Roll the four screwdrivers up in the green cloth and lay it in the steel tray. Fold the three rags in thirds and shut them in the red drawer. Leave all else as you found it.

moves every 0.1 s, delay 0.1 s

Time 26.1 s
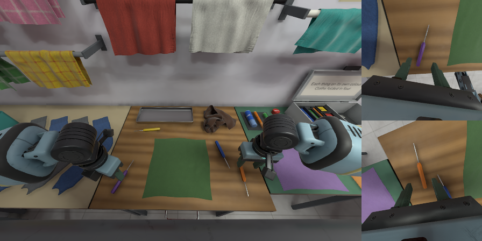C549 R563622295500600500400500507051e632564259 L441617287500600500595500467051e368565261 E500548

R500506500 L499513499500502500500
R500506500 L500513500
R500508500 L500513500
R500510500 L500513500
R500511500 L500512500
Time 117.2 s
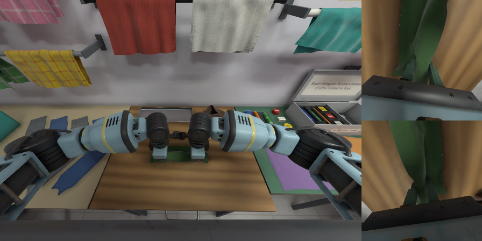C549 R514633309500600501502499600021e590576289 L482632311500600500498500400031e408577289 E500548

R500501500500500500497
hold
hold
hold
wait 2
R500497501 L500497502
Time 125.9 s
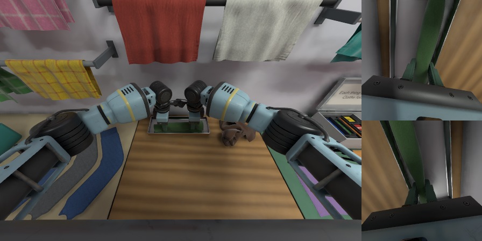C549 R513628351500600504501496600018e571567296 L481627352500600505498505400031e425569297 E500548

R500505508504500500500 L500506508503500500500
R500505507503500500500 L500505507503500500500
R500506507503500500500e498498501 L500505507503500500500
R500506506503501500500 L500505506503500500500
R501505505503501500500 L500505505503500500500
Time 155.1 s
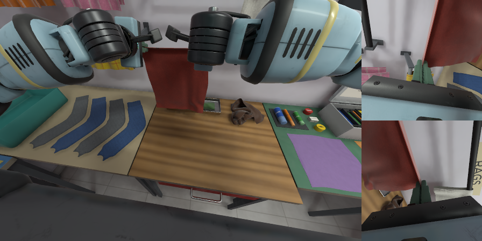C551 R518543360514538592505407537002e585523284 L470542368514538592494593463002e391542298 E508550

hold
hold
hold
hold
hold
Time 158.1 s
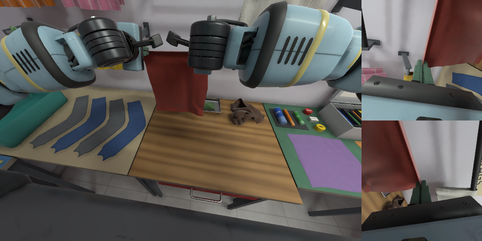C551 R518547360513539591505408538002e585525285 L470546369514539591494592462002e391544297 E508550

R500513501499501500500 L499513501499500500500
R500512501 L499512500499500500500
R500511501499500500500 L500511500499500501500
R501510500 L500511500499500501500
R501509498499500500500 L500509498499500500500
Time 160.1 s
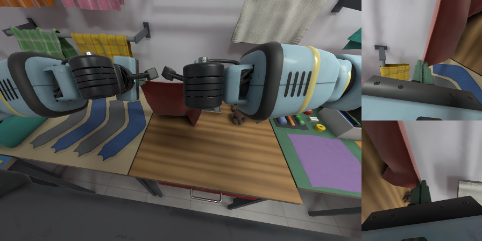C551 R515564340512553584508415553002e587531286 L467563348512553584492584447002e385548293 E508550

R497516481493500501500 L497516481493500501500
R498516481493500501500 L497516481492500501500
R497517481492500501500 L497517481492500501500
R497517481491500501500 L497517481492500501500
R497517481491500501500 L497517480491500502500
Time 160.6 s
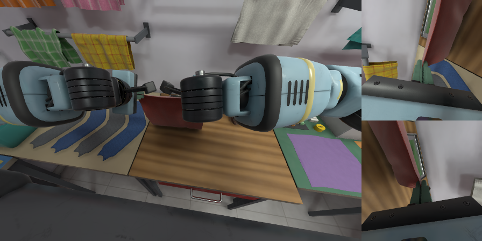C551 R514573329511565575509424564002e586535287 L465572338512564576490576436002e383549292 E508550

R497517480491500501500 L498516480490500502500
R497518480490500502500 L498517479490500502500e500499500
R496518479489500502500 L497518479489500501500
R496519479489500502500e498507501 L497518479489500501500
R496519479489500501500e498501501 L497519478488500502500
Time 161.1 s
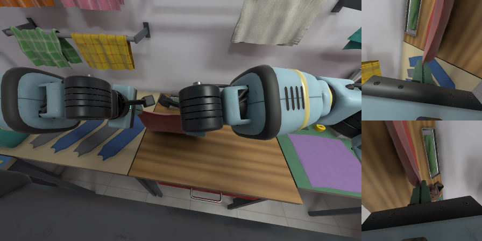C551 R512582318509577563511437577002e585540287 L464581327509578562488563423002e382550291 E508550

R497519479488500501500e499496500 L497519478488500502500
R497519479488500502500e500501500 L497519479488500501500
R497519480488500502500 L497519480489500501500
R497521480489500502500 L497520480489500502500
R497519481490500502500 L497519480489500502500
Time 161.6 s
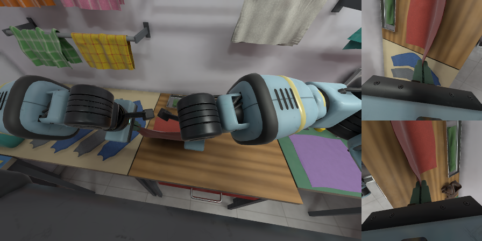C551 R510593306507590543513456589002e585543287 L462592314506590543486544411002e382553290 E508550

R497519481490500501500 L498519481489500501500
R498519481489500501500 L498519481490500501500
R497519482489500502500 L497519481490500502500
R498520482490500502500 L497519482490500502500
R498520482490500501500 L498519483490500501500
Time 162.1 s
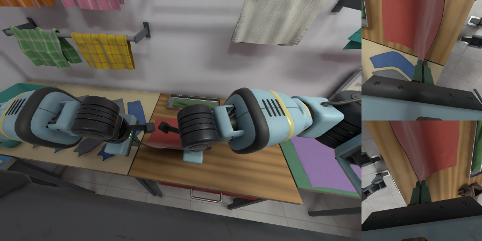C551 R509602297504596527514472595002e585550287 L460602305504596527485528405002e382557290 E508550

R497519482490500501500 L498519482490500501500
R497519483490500502500 L497519482490500501500
R497520483491500502500 L497519482490500501500
R498520483491500501500 L498519483491500502500
R498520483490500501500e500512497 L498519483491500502500e501506499
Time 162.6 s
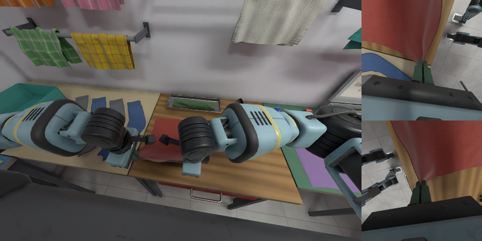C551 R507614287502600509514491599002e585560286 L459613295501600508485508402002e381563288 E508550

R498518485491500502500 L498518485491500501500
R499511491495501501500 L498511491
L499504496498500500500
R499500500499500500500
hold
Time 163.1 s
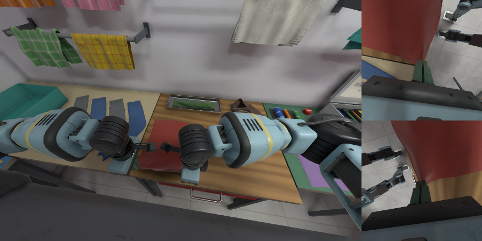C551 R507619283500600500515500599002e585563285 L458618291500600500485500401002e381564287 E508550

R500500500
hold
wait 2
R501498506498500500500 L501499508497500501500
R502497512496500501500 L503498516495500501500
R503497516494500501500 L503497520494500501500
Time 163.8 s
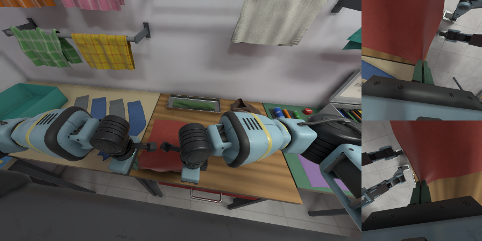C551 R507619284500600498515502599002e586563285 L459618293499600498485497401002e383564289 E508550

R503499517493500501500 L503498519494500501500
R503500518493500501500 L502500520493500501500
R503501519493500502500 L502502521492500501500
R503502520492500502500 L503503521492500501500
R503503522491500501500 L504503521492500501500
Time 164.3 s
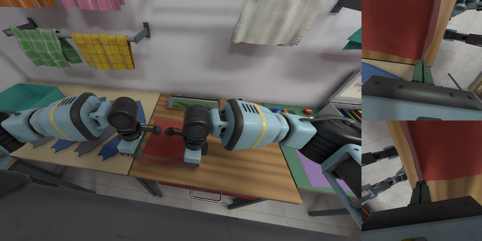C551 R508619293498599487514513598002e586563285 L460618303498599486485486402002e386564292 E508550

R503504521491500501500 L503504521491500501500
R503504520491500502500 L502505521491500501500
R503505519492500502500 L502506519492500501500
R503507519492500501500 L503507518492500502500
R502509518492500501500 L503509517492500502500
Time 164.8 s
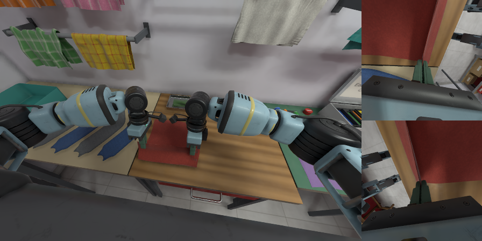C551 R510621304496596471514530595002e583565285 L462620314496595470485470406002e394565297 E508550

R502510517492500501500 L502510517492500501500
R502510515493500501500 L502510515493500501500e517502508
R502510513493500501500 L502510514494500501500e517501508
R502509511495500501500 L502509512495500501500
R502509510496500501500 L501510510495500501500
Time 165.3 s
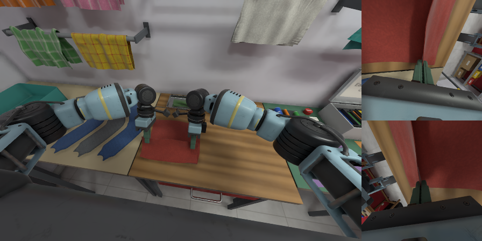C551 R511626313494590456513544589002e573568287 L463625323493590456486456411002e406567302 E508550

R502509509496500501500 L501510508496500501500
R501509507496501500500 L501509507497500500500
R501507505498501500500 L500506505498500500500
R500505504499500500510 L500504504499500500510
R501502503500500500500
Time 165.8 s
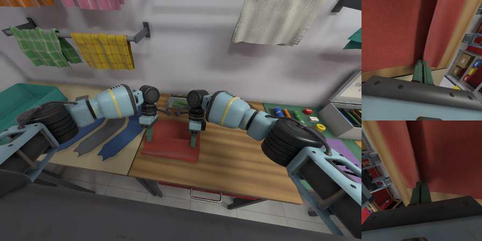C551 R512630317493587451513549586002e567570287 L464630327493587451486450414004e411569303 E508550

R500500501502500500507 L500501501502500500503
R500499500505500499500 L500500501505500500500
R500499501506500499500e509494501 L501499501506500499500
R501500502507500499500 L501499502507500499500
R500500503507500499505 L500500503507500499505
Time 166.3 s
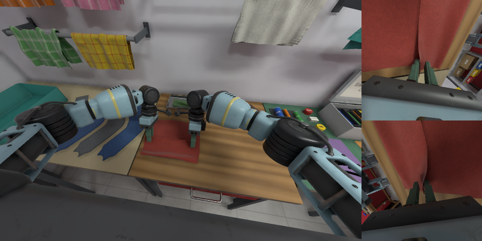C551 R512631318494590456513545589015e570569287 L464630327493589456486455412014e410569302 E508550

R501501505508500499500 L500501505508500499500
R501501506509500498500 L501501506510500498500
R501502507510500498500 L501501507510500499500
R501502507511500498500 L501502507510500499500
R502502508512500499500 L502502507511500498500
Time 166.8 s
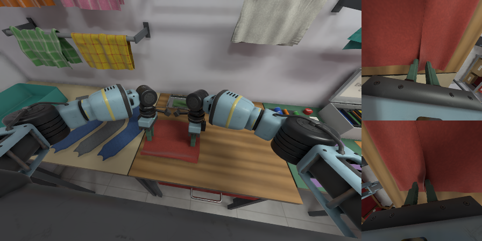C551 R512631321496596473514528595020e575567287 L464630330495596472485472405019e404568301 E508550

R501501508512500498500 L501502507512500498500
R501501508513500498500 L501501508513500498500
R501501509513500498500 L501501509513500498500
R502501510510500498500 L501501510511500498500
R502500511507500499503 L501501511507500499503
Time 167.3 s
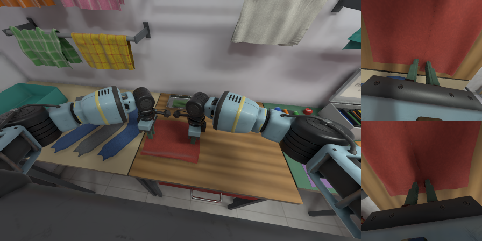C551 R513632325499600495515505599020e579565286 L465631335499600495485495401019e399568299 E508550

R502498513 L501499513504500500500e503495503
R503495515501500500506 L502495515501500500504
R502491516 L503491517
R502489517 L503489517
R502490518 L502490517
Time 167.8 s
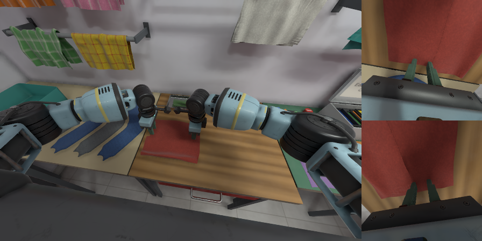C551 R514630332500600500515500599026e577564287 L466629342500600500485500401026e402566300 E508550

R503492518 L502493517
R503497516e491494503 L503497516
R504500514 L503500515
R505503513 L503503514
R505504513 L503504514
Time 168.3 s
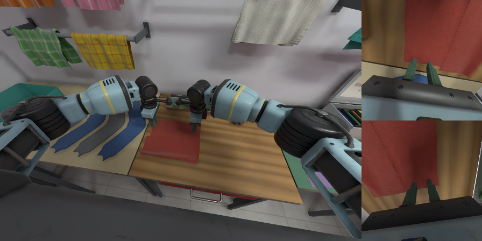C551 R516627341500600500515500599026e573561289 L467626350500600499485499401026e407565303 E508550

R506507512 L504507513
R507508510 L503508511
R505506506 L502506506
hold
hold
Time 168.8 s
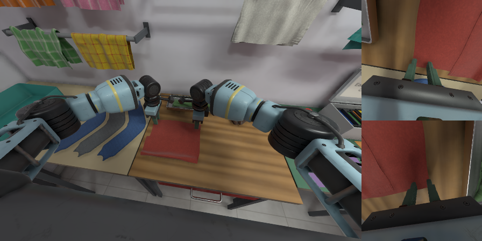C551 R519630347500600500515500599026e570562289 L469629356500600499485499401026e413566304 E508550

L500500500
R500501500
R500503500 L500503500
R500505500 L500505500
R500506500 L500506500
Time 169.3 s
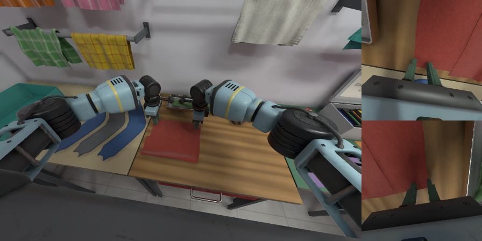C551 R519631347500600500515500599026e569563289 L469630356500600500485500401026e413566304 E508550

R500507500 L501507500
R500507500 L501507500
R500506500 L500506500
L499504500500500500503
L499504500500500500503
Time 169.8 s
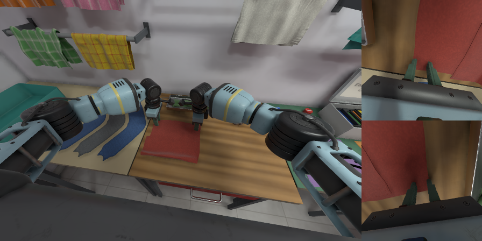C551 R519634347500600500515500599026e569565289 L469632357500600500485500401026e414567304 E508550

hold
L499504500500500500497
hold
hold
R500502501
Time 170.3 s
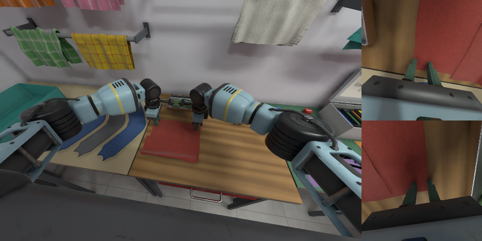C551 R519634347500600500515500599026e569565289 L469632357501600501485501401026e413568304 E508550

R500503501
R500503500500500500503 L499504499499500501500
R500503500500500500503 L499504500499500501503
hold
R500503500500500500497
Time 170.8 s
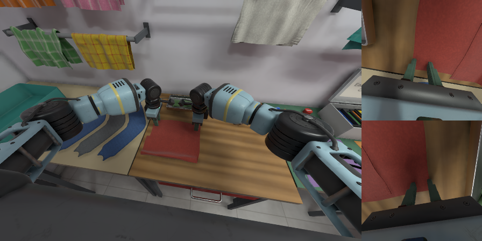C551 R519634347500600500515500599029e569565289 L469633357500600500484500401028e414568305 E508550

L499504500499500500497
L499504500499499500490
R500503500499500500500
L499504499500500501509
hold
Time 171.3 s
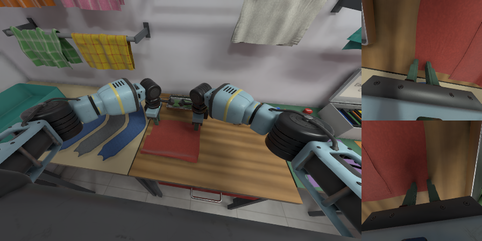C551 R519634347500600500515500599026e569565289 L469632357500600500485500401020e414568304 E508550

R500503500500500500503 L499504499499500500500
hold
L499504500
R501503500499500500497
R501503500499500500492 L499504499500500501493
R500503499
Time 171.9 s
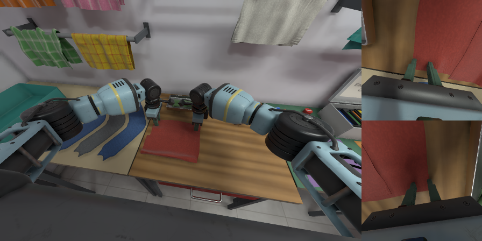C551 R519634347500600500515500599029e569565289 L469632357500600500485500401028e414568304 E508550

R500503498500500500496 L499504498499500500492
R500503497 L499504497
R500503497499500500495 L499504497499500500497
L499504496
R499503497499500500496 L499504496499500501495
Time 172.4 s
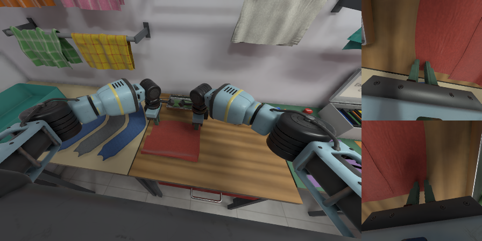C551 R519634346500600500515500599013e569565288 L469632356501600500485501401014e413568304 E508550

hold
R500503497500500500495 L499504497499500500495
R500503497 L499504496
hold
R500503498
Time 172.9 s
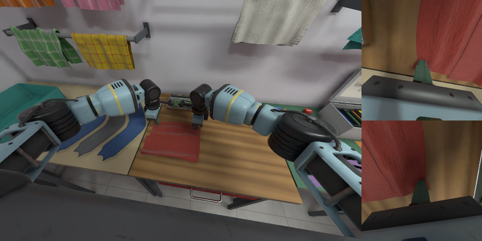C551 R519634345500600501515499599000e571565288 L469632355501600500485500401000e412568304 E508550

hold
hold
hold
R500499500 L499500499
R500495500 L498496499
R500493500 L499494500
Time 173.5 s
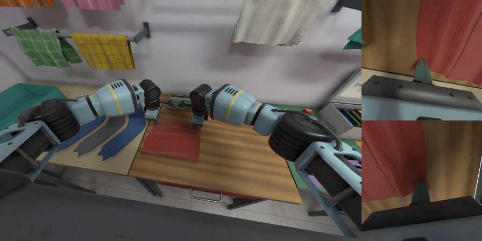C551 R519633344500600500514500599000e571564288 L469632354500600500485500401000e412567303 E508550

R500494499500500500508 L500494500500500500508
R500497499
hold
hold
R500500500500500500518 L499500499500500500518
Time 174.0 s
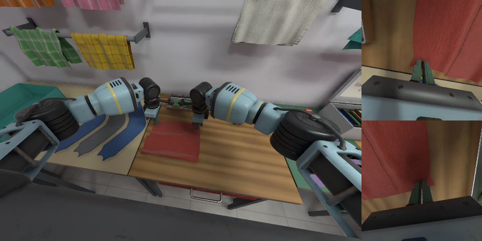C551 R519631344500600500514500599006e571564288 L469630354500600500485500401006e411567304 E508550

R500500499
R500500498500500500528 L500500498500500500528
R500501498
R500501498 L500501498
hold
